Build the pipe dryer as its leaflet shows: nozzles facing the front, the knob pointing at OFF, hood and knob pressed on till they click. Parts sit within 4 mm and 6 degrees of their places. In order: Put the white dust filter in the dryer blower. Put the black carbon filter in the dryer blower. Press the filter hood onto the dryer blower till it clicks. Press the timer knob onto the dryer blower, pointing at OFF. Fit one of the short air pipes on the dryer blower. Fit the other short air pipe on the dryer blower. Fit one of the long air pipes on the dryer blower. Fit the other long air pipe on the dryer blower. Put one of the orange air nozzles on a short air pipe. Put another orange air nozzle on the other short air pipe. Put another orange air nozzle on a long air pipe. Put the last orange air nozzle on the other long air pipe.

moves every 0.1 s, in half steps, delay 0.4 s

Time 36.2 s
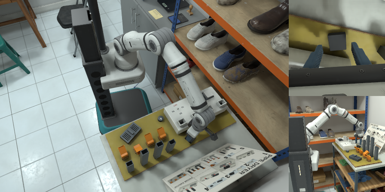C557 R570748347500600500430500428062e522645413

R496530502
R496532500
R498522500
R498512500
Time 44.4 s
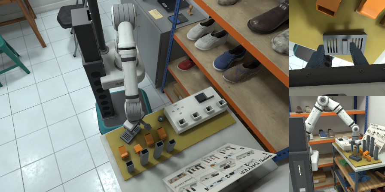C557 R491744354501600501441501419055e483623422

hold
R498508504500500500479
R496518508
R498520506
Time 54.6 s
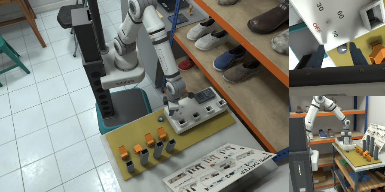C557 R536739378501600500519500402054e500618437

R498522500
hold
hold
hold
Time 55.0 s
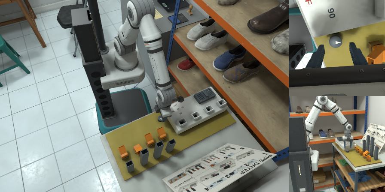C557 R530749375501600500532499405054e500622431

R500516502500506500500
R498532504502514502500
R500534504
R500526502
R500514502
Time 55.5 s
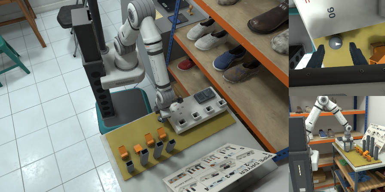C557 R530750375501600499532499405054e501622430

hold
hold
hold
R500500500500500500460
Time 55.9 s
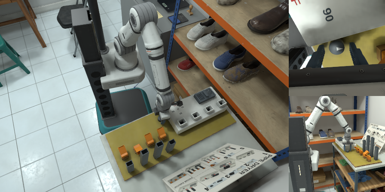C557 R530757376500600500526500404054e503625426

R500500500500500500460
R500500500500500500460
R498500500500500500460
R498500500500500500460
R500500500
hold
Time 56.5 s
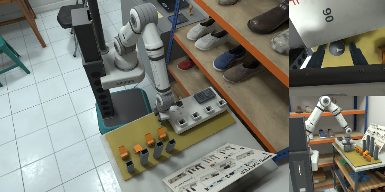C557 R530757376500600500526500404050e503625426

hold
R500488500
R500464500500502500500
R502440500500508500500
R504420500500516500500
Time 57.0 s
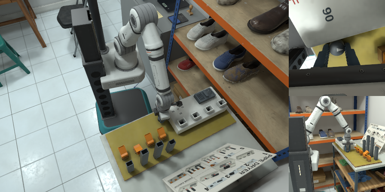C557 R529757376500600500526500404033e503625426

R510426502500528500500
R514448506500546500500
R518472506500558500500
R518482506500562500500
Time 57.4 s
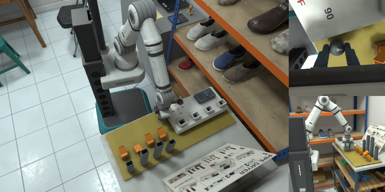C557 R530748376500600500522500402033e499620433

R518488506500562500500
R518490506500562500500
R518492506500562500500
R518494506500562498500
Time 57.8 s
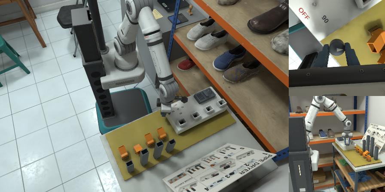C557 R533737377500600500486500401033e498618438

R518494506500562498500
R518494506500562500500
R518494506500562500500
R516494506500562500500
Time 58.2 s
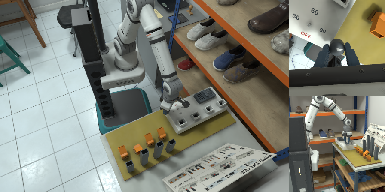C557 R537735379500600500443500418033e499617439

R516494506502562500500
R518494508502562500500
R518496506500562500500
R518496506500562500500
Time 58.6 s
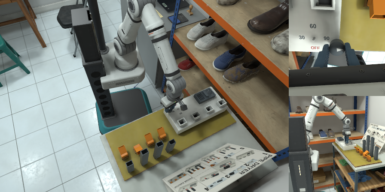C557 R540734380500600499415500448033e500617440

R518494506500562498500
R518494506500562498500
R516496506500562500500
R516498506500562500500
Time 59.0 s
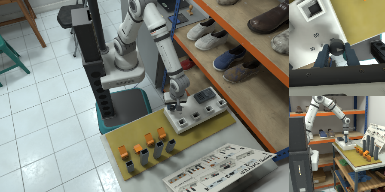C557 R544733382500600500400500498033e502617441

R518498506500562500500
R518500508500562500500
R516504506500558500500
R514506504500550500500
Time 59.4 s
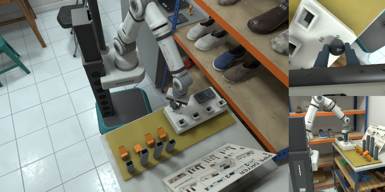C557 R548732383501600500410501544033e503617442

R512512504500540500500
R508518504500528498500
R504516502500518498500
R502508500500508500500
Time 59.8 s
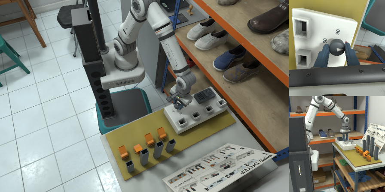C557 R552733384501600500438501579033e505618441

hold
hold
hold
R498508500500502500500
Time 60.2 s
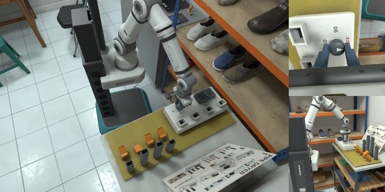C557 R553736385501600500454501589033e506619440

R500516500
R500516500
R500514500498500500500
R500512500
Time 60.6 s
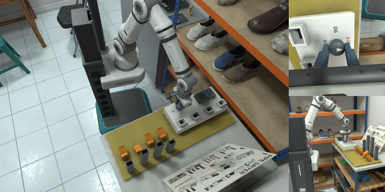C557 R553736385501600499454501589033e507619440

R500512500
R500514500
R500514500
R500516500
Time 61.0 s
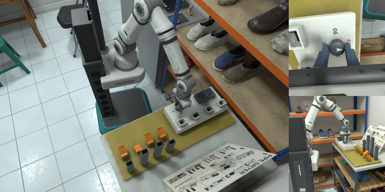C557 R553739385501600499455501589033e508620439

R500522500
R500522500
hold
R500514500
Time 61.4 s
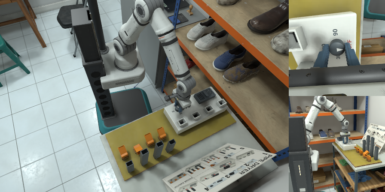C557 R553741385501600499455502589033e509621438

R500506500
R500500500
R500496500
hold
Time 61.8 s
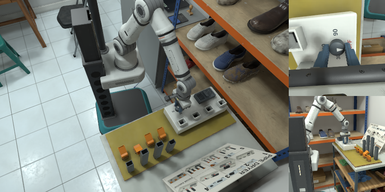C557 R553741385501600499455501589033e509621438

hold
R500500500
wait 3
R500500500500500500512
hold
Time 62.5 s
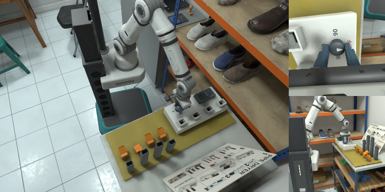C557 R553741385501600499455501589033e509621438

hold
hold
hold
hold
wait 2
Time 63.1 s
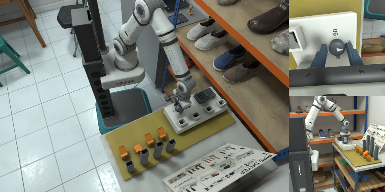C557 R553741385501600499455501589045e509621438

R498474498
R496450490
R491442462
R483448434
R478458412502500502500
R474464403
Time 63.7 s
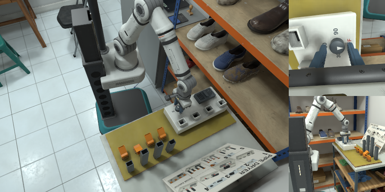C557 R553736384501600499455501589045e507619440

R474470397500498500500
R472474397
R472476397
R474478399498498502500
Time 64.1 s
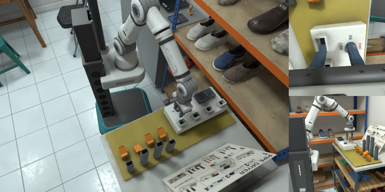C557 R549727369500600500455500589045e505620436

R476486409
R480494424
R485506446500500500500
R491516466
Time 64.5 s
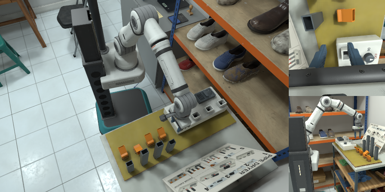C557 R543721347500600500454500589045e504626425

R496512484
hold
R500500500
hold
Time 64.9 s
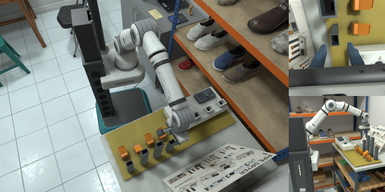C557 R539721332500600500454500589045e504634414

R500502500500500500497
R498514502
R498528504498500500500
R498538502
R498540502
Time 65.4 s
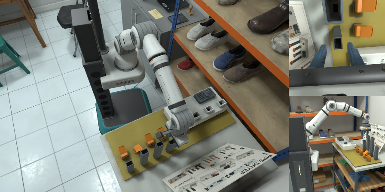C557 R539722331500600500454500589045e504636412

R500534500
R500524500
hold
R500504500
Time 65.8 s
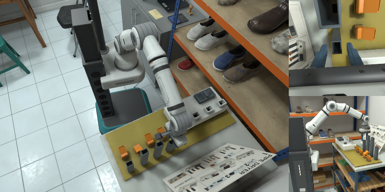C557 R539728331500600499454501589042e504636412

R500500500
hold
R500498500500500500460
R500500500500500500460
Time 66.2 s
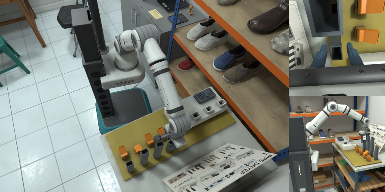C557 R539733331500600499454501589042e505638410

R500500500500500500460
R500500500500500500463
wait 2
R500496500
R500478500
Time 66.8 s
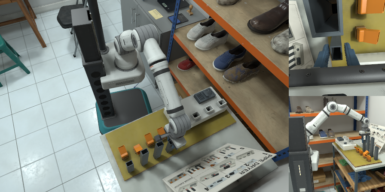C557 R539733331500600499454501589028e505638410

R502456502
R508434508
R518424516
R539432535
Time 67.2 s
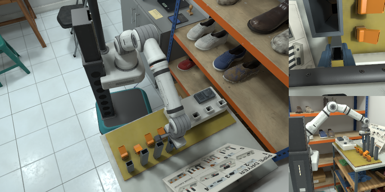C557 R539732331500600499454501589021e505637411

R557448553
R569464563
R573470565
R573474565
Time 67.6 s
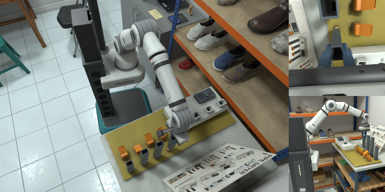C557 R541718334500600498454501589021e505632417

R573478567
R575480568
R575482568
R573484567
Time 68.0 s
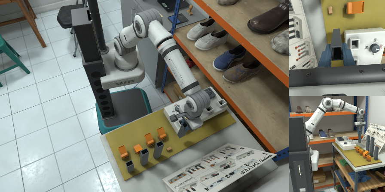C557 R554711346500600498454501589021e508629423

R573486567502500500500
R575490568
R575494568
R565500561
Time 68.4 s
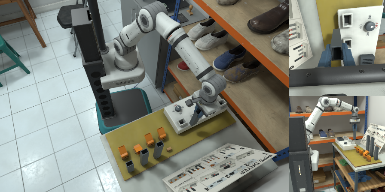C557 R571706361500600498454501589021e514626431

R553506551
R537516533
R522522518
R508516508
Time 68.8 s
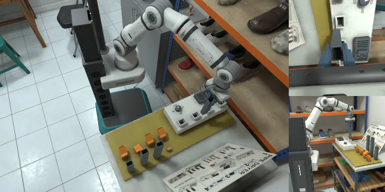C557 R588704377499600499454500589021e521627438

hold
hold
hold
R502504498
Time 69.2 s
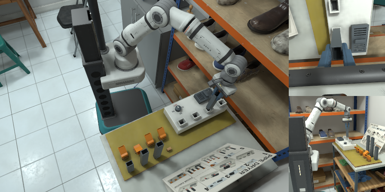C557 R595708384499600499454500589021e525628439

R504506498
R504508498
R502508500
R500510500
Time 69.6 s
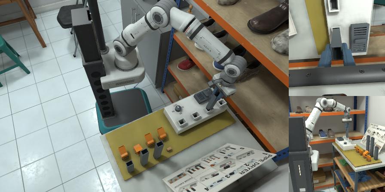C557 R596708384500600499454500589021e525628439

R500514500
R498518500
R498520500
R500522500
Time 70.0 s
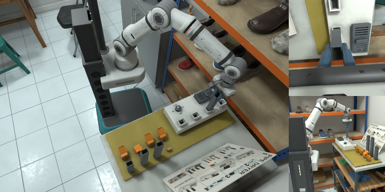C557 R596710384500600499454500589021e525629439

R500522500
R500516500
R500510500
hold
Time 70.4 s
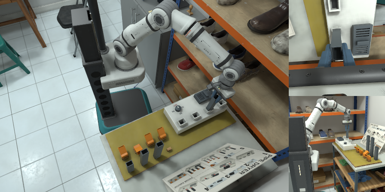C557 R596714384500600499454500589021e526629438

hold
hold
R500500500500500500512
hold
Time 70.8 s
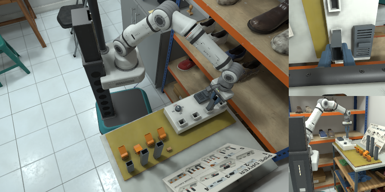C557 R596717383500600499454500589021e527630438

hold
hold
R498500500
hold
hold
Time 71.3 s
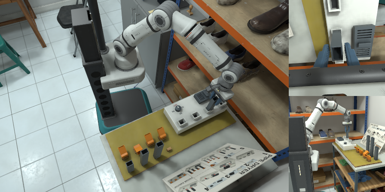C557 R596717383500600499454500589033e527630438

hold
R500476500500500500519
R498454498
R482440488500492500500
R463440473500484500500
R439456455500476500500
